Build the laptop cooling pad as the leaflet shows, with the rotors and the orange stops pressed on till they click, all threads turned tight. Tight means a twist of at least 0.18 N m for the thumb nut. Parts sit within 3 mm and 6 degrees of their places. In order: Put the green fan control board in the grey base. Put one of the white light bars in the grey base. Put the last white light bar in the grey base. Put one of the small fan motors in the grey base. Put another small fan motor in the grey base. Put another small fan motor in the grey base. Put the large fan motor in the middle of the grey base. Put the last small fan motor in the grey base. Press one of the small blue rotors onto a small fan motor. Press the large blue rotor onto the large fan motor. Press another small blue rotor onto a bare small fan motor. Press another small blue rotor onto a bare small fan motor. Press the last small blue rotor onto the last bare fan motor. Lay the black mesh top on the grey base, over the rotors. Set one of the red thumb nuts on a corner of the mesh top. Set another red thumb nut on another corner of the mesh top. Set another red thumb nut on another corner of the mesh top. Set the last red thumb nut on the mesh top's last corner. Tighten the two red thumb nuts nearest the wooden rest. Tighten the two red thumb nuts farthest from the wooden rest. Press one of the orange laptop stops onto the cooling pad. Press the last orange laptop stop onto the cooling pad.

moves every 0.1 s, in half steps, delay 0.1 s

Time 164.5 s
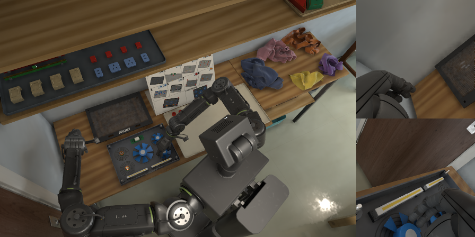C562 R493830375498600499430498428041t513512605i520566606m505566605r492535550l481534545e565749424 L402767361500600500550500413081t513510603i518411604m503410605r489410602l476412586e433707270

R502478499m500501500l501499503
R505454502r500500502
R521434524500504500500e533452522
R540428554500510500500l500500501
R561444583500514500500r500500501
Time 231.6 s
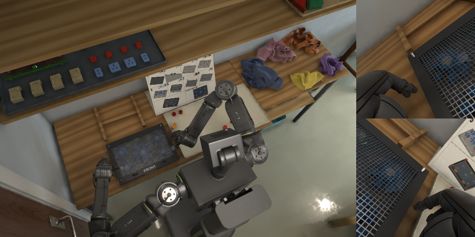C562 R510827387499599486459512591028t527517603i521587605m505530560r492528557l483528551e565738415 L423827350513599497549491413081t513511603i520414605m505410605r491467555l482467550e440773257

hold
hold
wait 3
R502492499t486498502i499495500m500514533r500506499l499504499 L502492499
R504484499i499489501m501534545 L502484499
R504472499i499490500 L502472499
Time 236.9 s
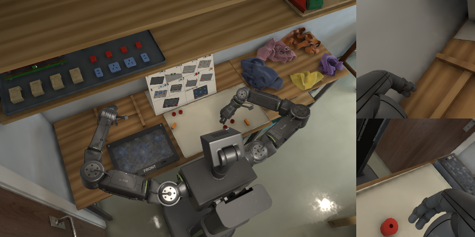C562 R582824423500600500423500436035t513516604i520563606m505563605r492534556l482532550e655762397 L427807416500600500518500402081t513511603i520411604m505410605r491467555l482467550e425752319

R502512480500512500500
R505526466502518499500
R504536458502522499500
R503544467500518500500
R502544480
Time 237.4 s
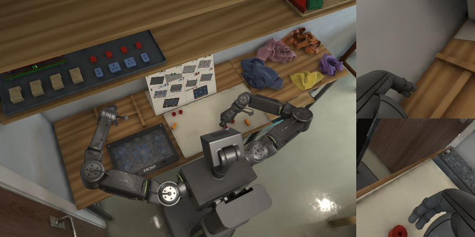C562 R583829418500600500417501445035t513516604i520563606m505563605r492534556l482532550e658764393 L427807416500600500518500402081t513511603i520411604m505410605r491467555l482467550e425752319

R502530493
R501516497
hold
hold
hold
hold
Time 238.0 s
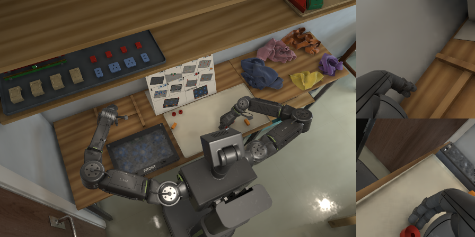C562 R583834416500600500415500447035t513516604i520563606m505563605r492534556l482532550e658765392 L427807416500600500518500402081t513511603i520411604m505410605r491467555l482467550e425752319

Rt500505500i500493499m500496500
hold
Ri500494500m500496500
Rt500504500i500496500m500496500
Rt500504500i500496500m500496500
Rt500504500i500495500m500496500
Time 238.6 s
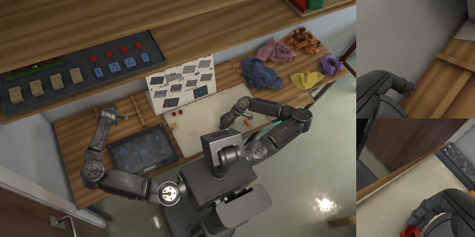C562 R583834417500600500415500447023t513521604i520556605m505558605r492534556l482532550e658765392 L427807416500600500518500402081t513511603i520411604m505410605r491467555l482467550e425752319

Rt500499500i500501500m500495500
Rt500503499i500499499m500499499
Rt501508498i499497499m500498499r500500498l500501499
Rt501510498i499496499l501500498
R499488498t500507498i499497499r500500497
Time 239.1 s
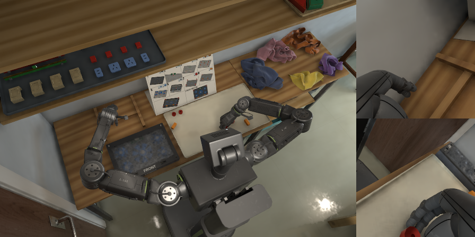C562 R583834417500600500415500447020t513522604i520554605m505555605r492534555l482533549e658765392 L427807416500600500518500402081t513511603i520411604m505410605r491467555l482467550e425752319

R499468498t500507498i500496499m500497499l500500498
R493442498r500500498l500500498
R482416498m500496498r500500498l500500498
R456414496t501509498i499496499m499495498r500500498l500500498
R422430495500498500500t501510498i499495499r499500498e461472552 Le501500504
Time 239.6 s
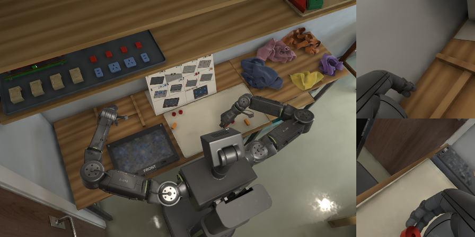C562 R582826417500600500415500447019t512523604i520553605m506555605r492534552l482533546e659764391 L427807416500600500518500402081t513511603i520411604m505410605r491467555l482467550e425752319

R392458495t501511497r499500498l500501498e433464581
R376480497500498500500i499494498m500495498r500501498e415458591
R369492495500498500500t501511497m500494498
R368498493r500501499l500501499
R368498491501498502500
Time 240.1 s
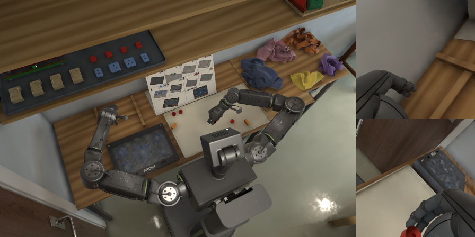C562 R561817416501600500416501446018t512524604i520553605m505555605r492534549l482534544e646757406 L427807416500600500518500402081t513511603i520411604m505410605r491467555l482467550e425753319

R368500491
R366500494501498504500r500501499l500501499
R366500494e369488550
R366500494501498504500e368490540
R368500493501498502500e366492530
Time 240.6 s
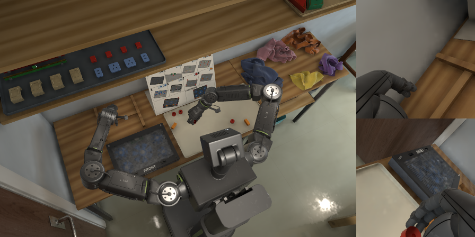C562 R532817416501600500417501445018t512524604i520553605m505555605r492535547l482535543e621753421 L427807416500600500518500402081t513511603i520411604m505410605r491467555l482467550e425753319

R368500493501498502500
R368500493501498502500
R368502493
R371506494501498504500e373518494
R390516494
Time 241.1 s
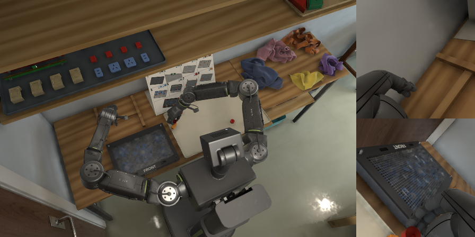C562 R504817415502600499418501443018t512524604i520553605m505555605r492535547l482535542e593753425 L427807416500600500518500402081t513511603i520411604m505410605r491467555l482467550e425752319

R420528496
R454530497
R480520498
hold
hold
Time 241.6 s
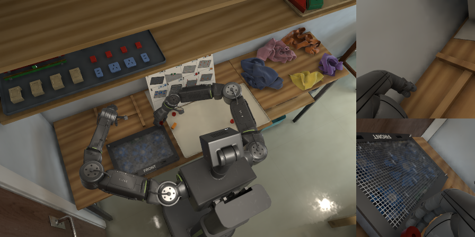C562 R488821414501600500418500442018t512524604i520553605m505555605r492535547l482535542e577758424 L427807416500600500518500402081t513511603i520411604m505410605r491467555l482467550e425752319

hold
R502500499
hold
hold
R504500501
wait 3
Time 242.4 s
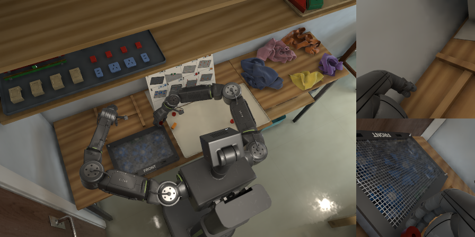C562 R488822415500600500418500443018t512524604i520553605m505555605r492535547l482535542e577758424 L427807416500600500518500402081t513511603i520411604m505410605r491467555l482467550e425752319

R502502495
R504504492
R504508492498500501500
R505510496
R504510499
R502510499
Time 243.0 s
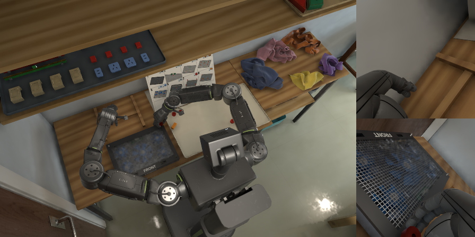C562 R488823414500600499418500443018t512524604i520553605m505555605r492535547l482535542e577759424 L427807416500600500518500402081t513511603i520411604m505410605r491467555l482467550e425752319

R502510499
R504510499
R504506499
hold
R504500499
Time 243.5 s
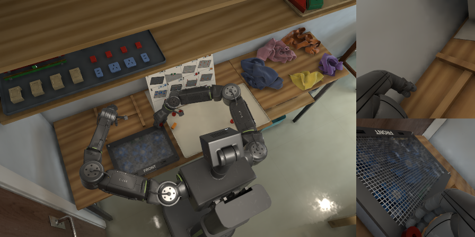C562 R488825414500600499418499443017t512524604i520552605m505555605r492535547l482535542e577760424 L426807416500600500518500402081t513511603i520411604m505410605r491467555l482467550e425752319

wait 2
R502496499
R502490499
R502484499
R502480499502500499500
R502480499
hold
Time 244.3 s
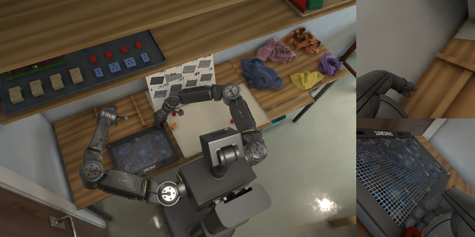C562 R488824414500600499418500442018t513524604i520553605m505555605r492535547l482535542e577760424 L427807416500600500518500402081t513511603i520411604m505410605r491467555l482467550e425752319

hold
hold
hold
R504502499
R506504498499500503500
R506506498
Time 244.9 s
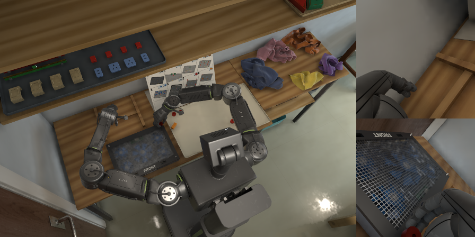C562 R488822414500600500418500443017t513524604i520553605m505555605r492535547l482535542e577759424 L427807416500600500518500402081t513511603i520411604m505410605r491467555l482467550e425752319

R504506499
R501508497
R501508497
R501510497
R504508499
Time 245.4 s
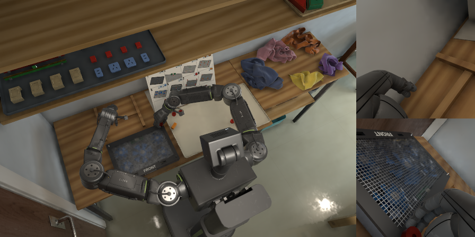C562 R488824414499600499418499443017t513524604i520553605m505555605r492535547l482535542e577760424 L427807416500600500518500402081t513511603i520411604m505410605r491467555l482467550e425752319

R504506499
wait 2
Rt501505499i499497499m500497499
Rt501500500i500501500m500500501
Rt500499500m500501500
Rt500499500i500502500m500502500
Rt500498500i500502500m500502499
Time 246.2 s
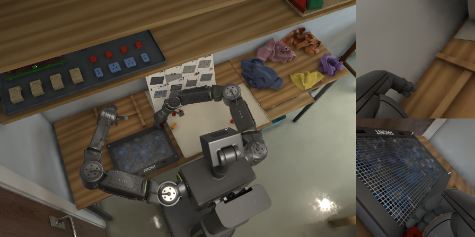C562 R488826413499600499418499443020t512522604i520553605m505557605r492535547l482535542e577761424 L427807416500600500518500402081t513511603i520411604m505410605r491467555l482467550e425752319

Rt500497500i500503500m500503500
Rt500495500i500506500m500505500r500500502l500499503
R502498499i500506500m500503500r500499503
Rr500497504l501498505
Rr500499505l500499503
R506488500m501501500l500500502e502486499
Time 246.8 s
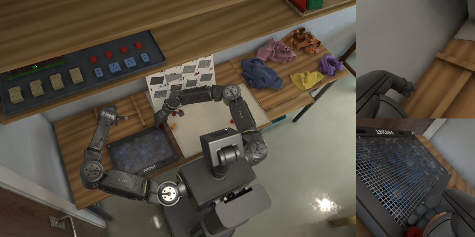C562 R488826414499600499418499443031t512518604i520561605m505561605r492534550l482534546e577761424 L427807416500600500518500402081t513511603i520411604m505410605r491467555l482467550e425752319

R513470502r500501503l500500501
R535456509500502500500r500500502l500500501
R568450519500504500500l500500501
R599458529500506500500i500501500l500500501
R620472534500508500500l501499502e615476507
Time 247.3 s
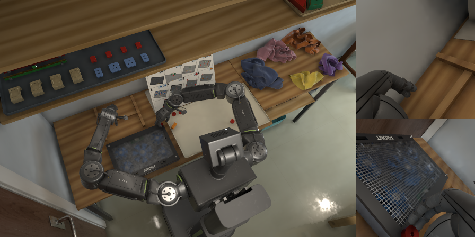C562 R493820415499600500418499443032t512517604i520561605m506562605r492534555l482534549e582756425 L426807416500600500518500402081t513511603i520411604m505410605r491467555l482467550e425752319

R630484537500510500500
R631492537499510498500
R633494536499510498500
R633494536499510498500e619502476
R634494538499510498500
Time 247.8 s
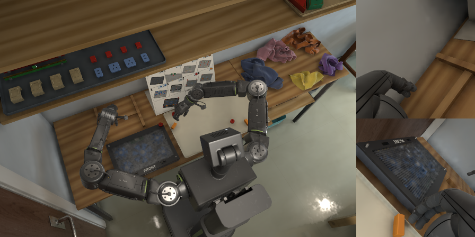C562 R519816423499600500414499449033t512517604i520562605m506562605r492534555l482533550e609753424 L427807416500600500518500402081t513511603i520411604m505410605r491467555l482467550e425752319

R634494538499510498500
R633494536499508498500
R631494537499508498500e599514450
R631496537499508498500e590514447
R630496537499510498500e584512443
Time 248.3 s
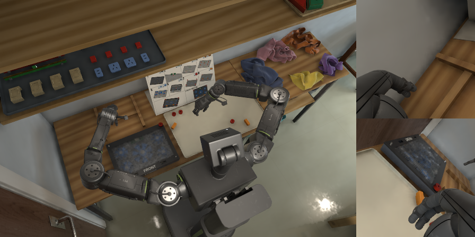C562 R547815431499600500410499455033t512517604i520562605m506562605r492534555l482533550e634756415 L427807416500600500518500402081t513511603i520411604m505410605r491467555l482467550e425752319

R617496533499510498500e569516448
R597496528e549514459
R565496517501504497500e531504472
R535498509e516504486
Re503500497
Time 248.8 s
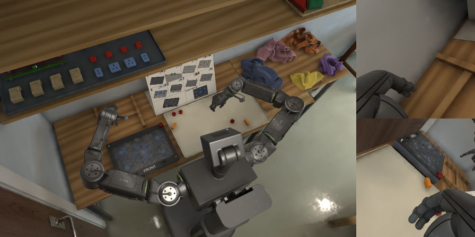C562 R570814437499600500408499461033t512517604i520562605m506562605r492534555l482533550e648758404 L427807416500600500518500402081t513511603i520411604m505410605r491467555l482467550e425752319

hold
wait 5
R499498498
hold
hold
B500500503
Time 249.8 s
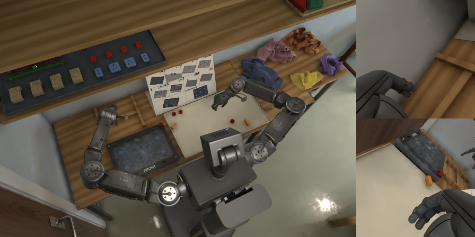C562 R571814438500600501408500461033t512517604i520562605m506562605r492534555l482533550e649758404 L427807416500600500518500402081t513511603i520411604m505410605r491467555l482467550e425752319

B501498513
B502496528
B504494543
B505493554
B506491564
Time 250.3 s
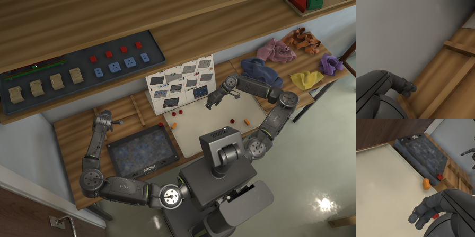C562 R560814441500600501412500452033t512517604i520562605m506562605r492534555l482533550e642758412 L419807405500600500527500404081t513511603i520411604m505410605r491467555l482467550e425752311

B506491570
B506490573
B506490573
B506491570
B505492563
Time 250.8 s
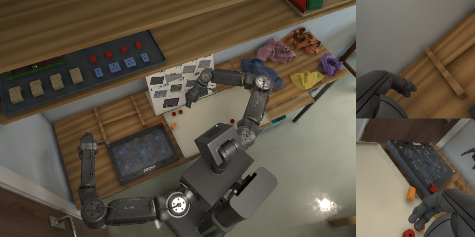C562 R529814443500600500427500431033t512517604i520562605m506562605r492534555l482533550e617758436 L402807372500600500551500414081t513511603i520411604m505410605r491467555l482467550e433752283

R501498497 B504493553
B504494541
B503496527
B501499512
hold
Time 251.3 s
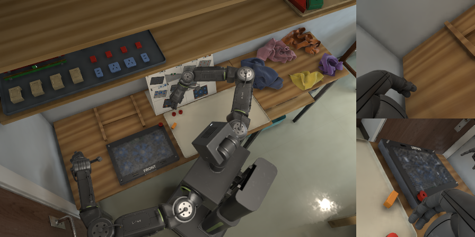C562 R510814440500600500439500421033t512517604i520562605m506562605r492534555l482533550e596758449 L395807351500600500564500423081t513511603i520411604m505410605r491467555l482467550e441752265

hold
hold
hold
R505504507500492500500t500498500i500501500m500501500
R509510514500484500500
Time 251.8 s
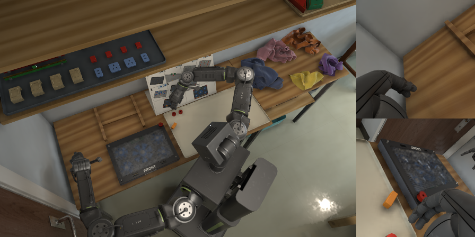C562 R511814440500600500439500421033t512517604i520562605m506562605r492534555l482533550e595758449 L395807350500600500564500423081t513511603i520411604m505410605r491467555l482467550e442752265

R515522524500472500500
R517536530500466500500
R514548529500468500500
R512552521500476500500
R507538513500486500500
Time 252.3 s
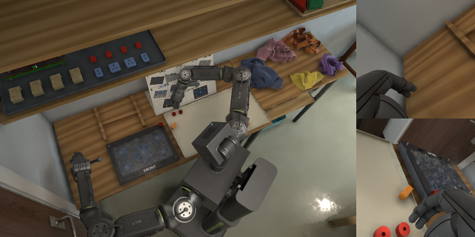C562 R513820446500600500456500410035t512515604i520563605m506563605r492534555l482533550e591760450 L395807350500600500564500423081t513511603i520411604m505410605r491467555l482467550e442752265

hold
hold
hold
hold
R507506489
R512516479502500499500
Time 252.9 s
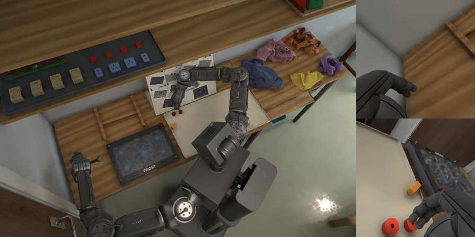C562 R514824447500600500460500408035t512515604i520563605m506563605r492534555l482533550e589761450 L396807350500600500564500423081t513511603i520411604m505410605r491467555l482467550e442752265

R519530468
R520540466
R514544474
R507540485
R502528495
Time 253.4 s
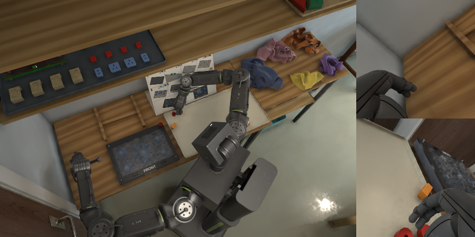C562 R517831441500600501460501408035t512515604i520563605m506563605r492534555l482533550e592763450 L396807350500600500564500423081t513511603i520411604m505410605r491467555l482467550e442752265

hold
hold
hold
hold
Rt501505500i500496500m500495500
hold
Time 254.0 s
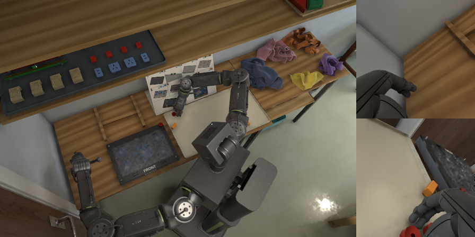C562 R517834441500600500460500408035t512515604i520563605m506563605r492534555l482533550e591764450 L396807350500600500564500423081t513511603i520411604m505410605r491467555l482467550e442752265

Rm500495500
Rt500503500i500496500m500495500
Rt500503500m500495500
Ri500497500m500495500
Rt500501500i500497500m500497500
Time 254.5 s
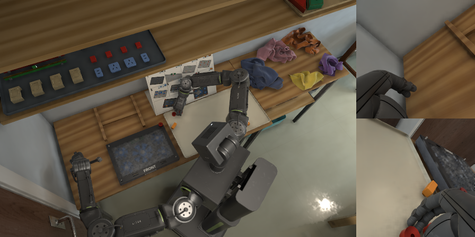C562 R517834441500600500460500408022t513521604i520557605m506555605r492534555l482533550e591764450 L396807350500600500564500423081t513511603i520411604m505410605r491467555l482467550e442752265

Rt500498501i500497501m499500500
Rt500499500i500497500
Rt500499500i500496500
Ri500495500
hold
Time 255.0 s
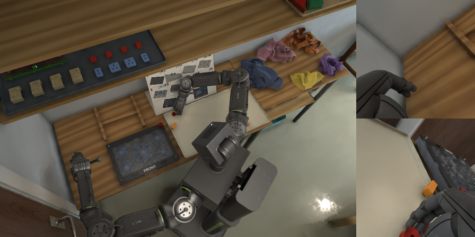C562 R517834441500600500460500408022t513519605i520552605m505555605r492534555l482533550e591764450 L396807350500600500564500423081t513511603i520411604m505410605r491467555l482467550e442752265

Rt500503500i500499500m500499500
Rt501509499i499499499m500497499r500500499l500500499
Rt501511498i499497499m500496499r500500497l500500498
Rt500506499i499498499m500498499
R501486497t500506499i499496499m500497499l501500498
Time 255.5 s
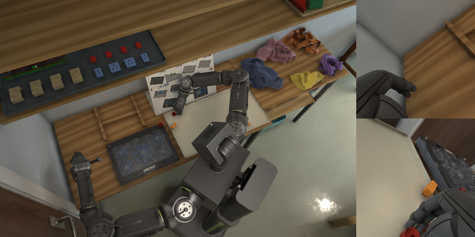C562 R517834441500600500460500408019t513522605i520552606m505554605r492534553l482533549e591764450 L396807350500600500564500423081t513511603i520411604m505410605r491467555l482467550e442752265

R501466497t500507498i499495498r500500498l501500498e502484499 Le499502503
R496436489m500496498r500500498
R484412474t501510498i499494498m500495498r500500498l500500498
R466414446499502498500r500500498l500500498
R444438418499504498500t501511498m500495499r500500498
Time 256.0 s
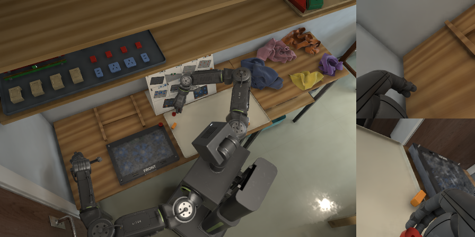C562 R515823438500600501460501408018t512521604i520551605m505553605r492534551l483533546e593761450 L396807350500600500564500423081t513511603i520411604m505410605r491467555l482467550e442752265

R430466395499506498500t501512497i499493498m500494498r500501498l500501498e436480510
R422484385498506501500t501513497e420476509
R420494380499506503500
R420498380499506503500r499501499l500501499
R419500378499506503500
